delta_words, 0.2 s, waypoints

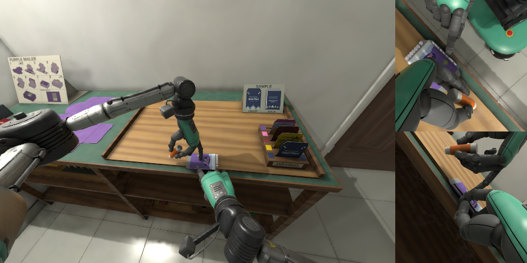R 9 449 219, 0 91 41, -32 -38 86, 0, tips 33 78 95, 29 109 122, 5 40 64, -10 37 59, -22 38 55. L -104 377 316, -64 77 -1, -72 -59 36, 12, tips 16 -32 124, 21 -59 127, 4 -58 126, -23 -136 106, -20 -37 55. Base. Head 18 29. Camera 1205, -5 67 74, 100 7 0

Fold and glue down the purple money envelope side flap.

R right 1 up 4 away 4 tipaway 0t500501500i500502499m500499501r500500500l500500500 L left 1 down 5 tipleft 2 close 12t501489497i499508497m500505498r498499499l500501501 B500500500
